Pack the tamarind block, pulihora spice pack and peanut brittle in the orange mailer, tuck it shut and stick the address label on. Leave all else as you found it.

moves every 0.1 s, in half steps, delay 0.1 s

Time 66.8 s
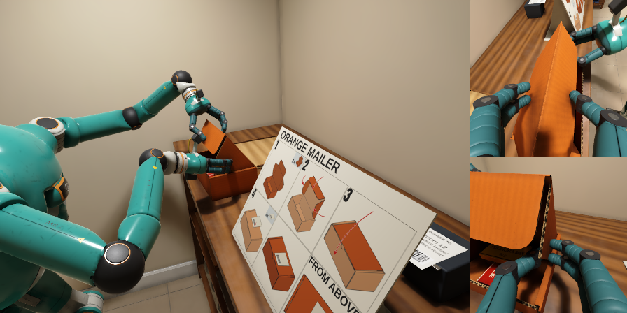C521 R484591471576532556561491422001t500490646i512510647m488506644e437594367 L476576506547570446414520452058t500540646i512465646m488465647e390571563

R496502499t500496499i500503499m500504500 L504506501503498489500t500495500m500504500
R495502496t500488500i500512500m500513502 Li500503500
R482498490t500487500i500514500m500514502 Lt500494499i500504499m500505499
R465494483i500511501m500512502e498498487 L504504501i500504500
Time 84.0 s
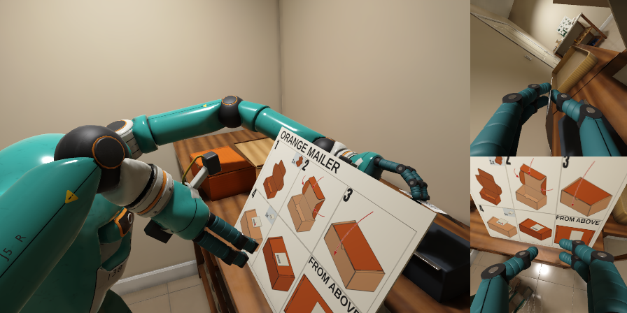C521 R493570348558574534551500414032t500475645i512524647m488524647e427557268 L575571376545506411453587482000t500509645i512496647m488494646e494552474

L484478572
L478494581
L476498581
L476500579
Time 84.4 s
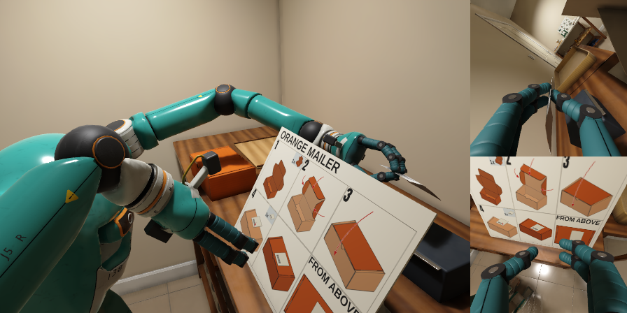C521 R493570348558574534551500414032t500475645i512524647m488524647e427557268 L571567391545506411453587482000t500509645i512496647m488494646e489545487

L476498579e469480557
L476500579
L476498579
L476500579
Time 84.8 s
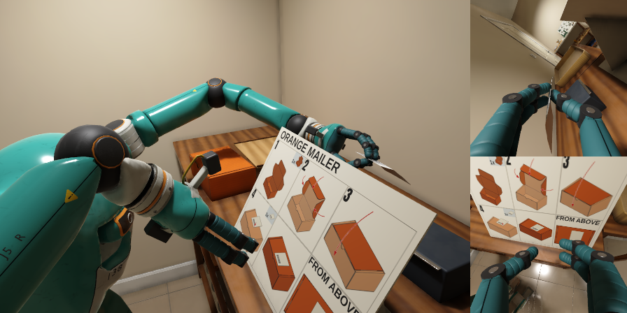C521 R493570348558574534551500414032t500475645i512524647m488524647e426557268 L565567411545506411453586482000t500509645i512496647m488494646e480542504

L476498579
L476500579
L476498579
L476500579
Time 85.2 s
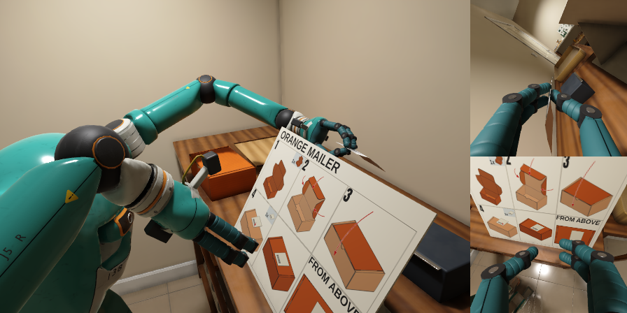C521 R493570348558574534551500414032t500475645i512524647m488524647e426557268 L560566429545506411453586482000t500509645i512496647m488494646e471540515

L478500577
L484500560
L489498540
L495498520
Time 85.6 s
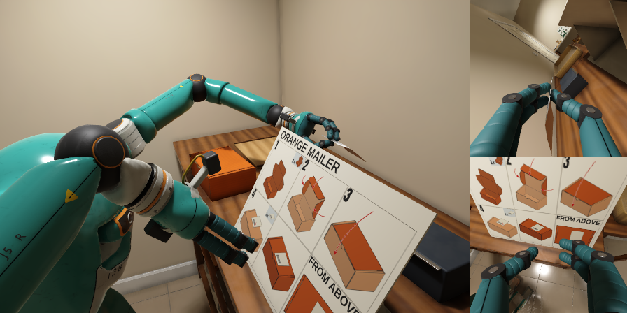C521 R493570348558574534551500414032t500475645i512524647m488524647e426557268 L556567442545506411453586482000t500509645i512496647m488494646e465540521

hold
hold
hold
B497502504
B488506514
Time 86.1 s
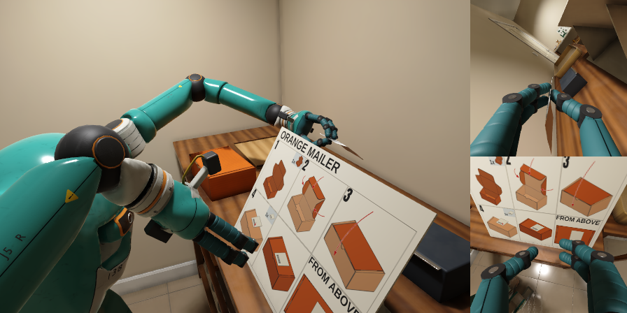C521 R493570348558574534551500414032t500475645i512524647m488524647e427557268 L555566443545506411453586482000t500509645i512496647m488494646e463540523

B476512528
L492496504500500498500 B464518541
L492496506 B455523552
B448525559
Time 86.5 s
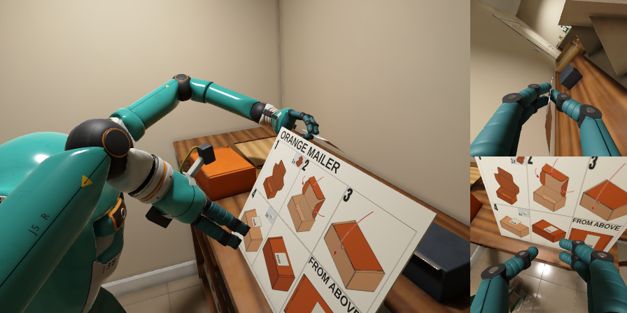C521 R487570365554574540559500419032t500475645i512524647m488524647e429557282 L540566466553506416455587478000t500509645i512496647m488494646e435540539

B446526562
B447526561
B451524557
B458520549
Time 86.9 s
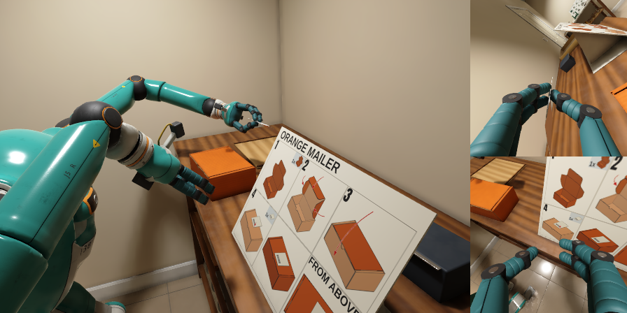C521 R469570397546574549573500432032t500475645i512524647m488524647e428557304 L502566507568506427460587470000t500509645i512496647m488494646e386540558

B468515537
B480510524
hold
hold
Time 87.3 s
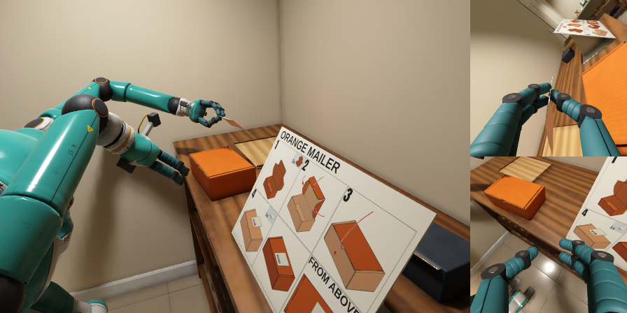C521 R457570412541574553580499439032t500475645i512524647m488524647e427557313 L479566524575506434464587466000t500509645i512496647m488494646e365540563

hold
hold
hold
hold
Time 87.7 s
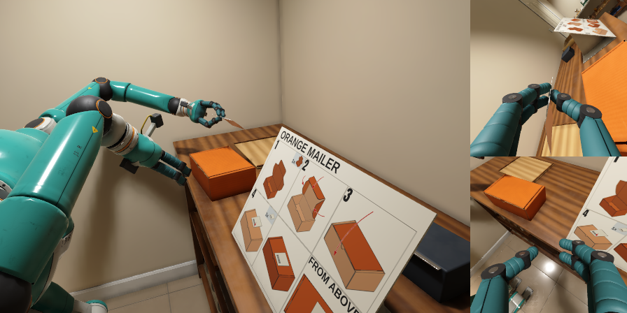C521 R459570412541574553579500439032t500475645i512524647m488524647e427557313 L481566523575506434463587466000t500509645i512496647m488494646e366540562

hold
hold
hold
R517502517502504507500t500503500i500496500m500496500 L498504489500504500500
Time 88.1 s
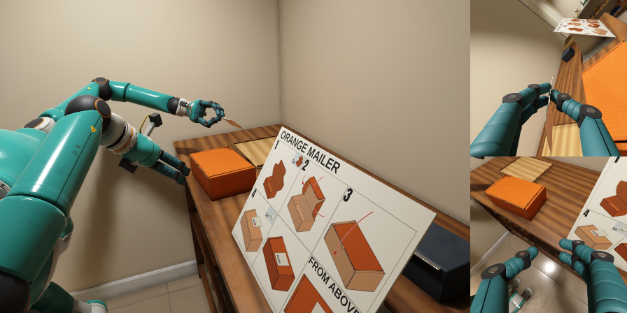C521 R458570412541574553579500439032t500475645i512524647m488524647e427557313 L481566524575506434463587466000t500509645i512496647m488494646e366540563

R538504536504508517500t500511500i500488500m500488500 L496508477498508499500
R555506553505512526500t500511500i500488500m500488500 L498510471496510499500
R566510563506514530500t500501500i500498500m500498500 L497510469498510499500
R568510568506514530500t500507498i500494498m500494498 L494514464498512499500
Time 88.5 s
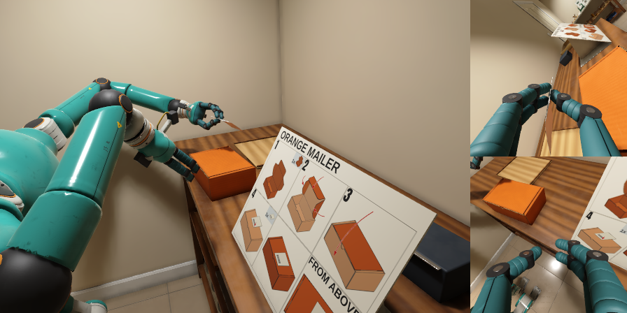C521 R466571419535577553575511435016t500483645i512516647m488516647e437561322 L480567519572505431462586467000t500509645i512496647m488494646e367541562

R566508568508514529500t500501500i500498500m500499500 L491514456497516497500
R564508569508516529500t500508498i500493498m500493498 L492514452497516497500
R561510570508516531500t500511496i500490497m500490497 L494514455496516499500
R554512574508516531500t500499500i500499500m500499500 L494516455496516499500
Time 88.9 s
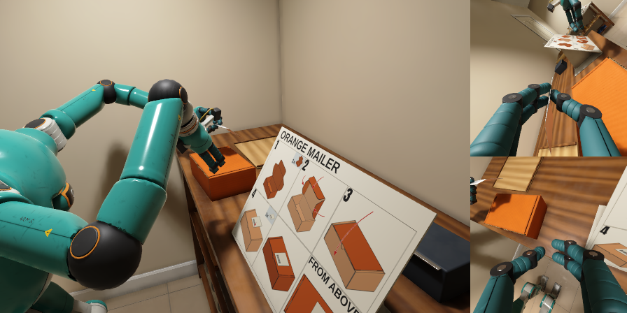C521 R480573434522581554563530429009t500487644i512512646m488512646e450565341 L478570510564503423460586470000t500509645i512496647m488494646e371543561

R546514575508514529500t500503499i500497499m500497499 L494516455496514499500
R537514578508514529500t500495503i500504502m500505502 L494514459496512499500
R529516581508516531500 L495516468497512501500
R521518585506516530500 L497516475497510501500
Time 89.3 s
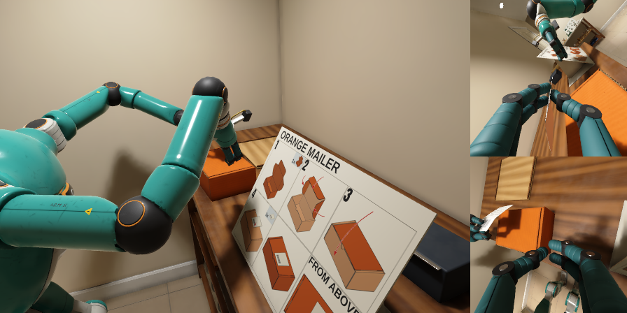C521 R490576451509582557546547425000t500491643i512508645m488508645e457567361 L477574500555500417458586472000t500509645i512496647m488494646e376545560

R516518587507516528500i500502501 L498516482497506501500
R511518590508516529500 L500514489497504503500
R508518586508516529500 L500510494499502504500e506498496
R506516569507512522500 L499510497499500504500e503496497
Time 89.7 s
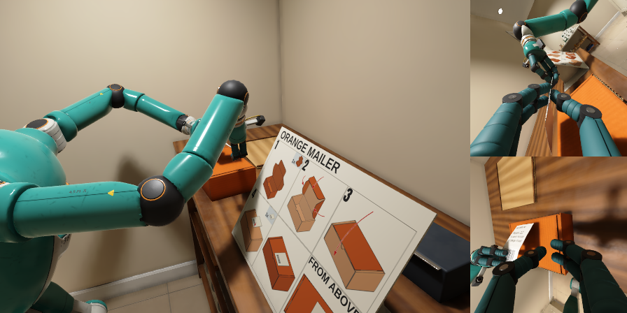C521 R494580473495579561521561423006t500488645i512511647m488511646e458567385 L476578496551499414454584472000t500509645i512496647m488494646e380547558

R504510546503508514500 L499508497
R502504522502504507500 L501504498499500502500
R502502507 L502502501
hold
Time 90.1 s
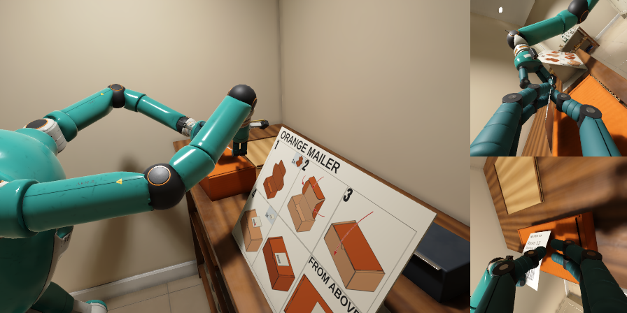C521 R495582481490577563511564424006t500488645i512511647m488511646e457567391 L476579495551499414453584472000t500509645i512496647m488494646e381547558

hold
R500498500500502500500 L498508499499500504500
R500498500500504500500 L498514499496500509500
R502500501 L496518499495500513500
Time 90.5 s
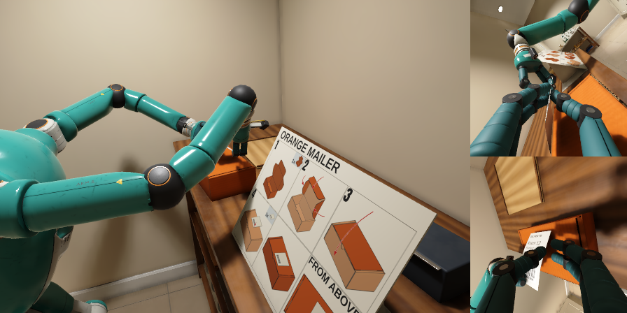C521 R495582481491577563511564424006t500488645i512511647m488511646e457567391 L476580495551500414452583471000t500509645i512496647m488494646e381547558

R501500503 L494518498494500515500
R499500508 L493518497494500517500
R498502512 L491516496492500521500
R496506518 L491516496492500522500
